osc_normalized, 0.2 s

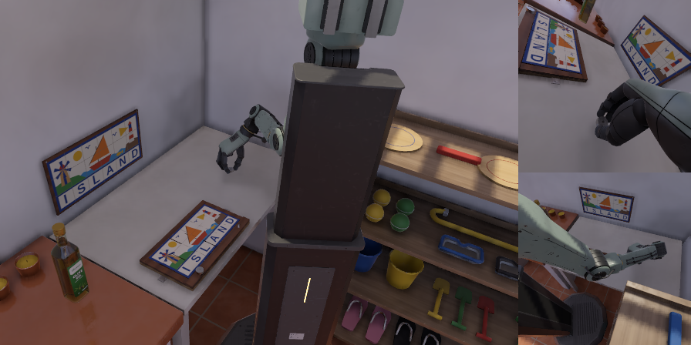R 511 246 90, 1 0 -100, -37 93 -1, 16, tips 19 38 149, 31 73 150, 7 74 150, -14 50 69. Base. Camera -954 224 1145, 81 -6 -59, -1 -100 8

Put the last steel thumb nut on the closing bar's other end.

[-0.081, -0.065, 0.011, 0.008, 0.008, 0.359, 0.97, 0.000, 0.000, 0.000, 0.000, 0.000, 0.000, 0.000, 0.000, 0.000, 0.000, 0.006, -0.005, 0.000, 0.000, 0.000]
